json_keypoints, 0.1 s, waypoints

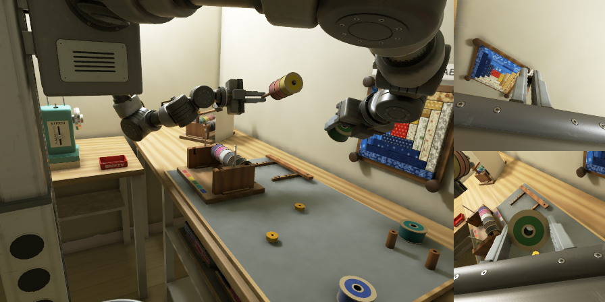R 573 -342 1055, 36 79 -49, 83 -51 -21, 56. L 580 -10 1091, 97 -25 0, 8 33 94, 9. Base. Camera -32 -771 1206, 51 80 -31, 85 -52 4
{"right": {"points": [529.6, -437.0, 1114.5, 540.9, -322.6, 1063.4, 604.1, -361.1, 1047.3]}, "left": {"points": [463.8, 20.1, 1091.0, 581.3, -4.9, 1104.3, 578.9, -14.3, 1077.4]}, "base": [0.0, 0.0, 0.000]}

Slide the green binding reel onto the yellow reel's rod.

{"right": {"points": [494.7, -401.6, 1161.0, 507.9, -278.8, 1146.0, 566.0, -304.6, 1129.8]}, "left": {"points": [463.7, 21.7, 1091.2, 580.5, -6.1, 1101.3, 578.7, -12.8, 1082.1]}}
